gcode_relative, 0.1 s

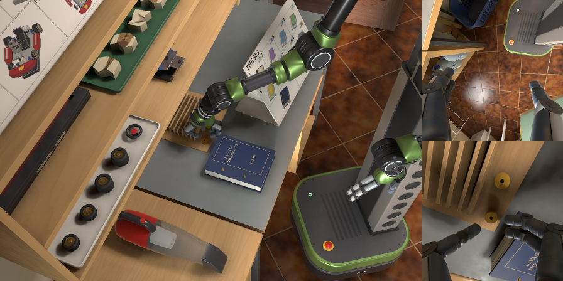R 617 -169 47, 0 0 -100, -100 6 0, 36, tips 0 -27 129, 12 26 130, -12 26 130. L 137 222 118, 28 1 -96, -96 -3 -28, 126, tips 0 75 145, 12 -74 147, -12 -74 147. Base. Camera 670 798 1485, -4 -55 -84, -98 19 -8

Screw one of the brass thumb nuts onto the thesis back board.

T1 G91 G1 X0.2 Y1.4 Z-9.9 A0.0 B0.0 C0.0 S35.9
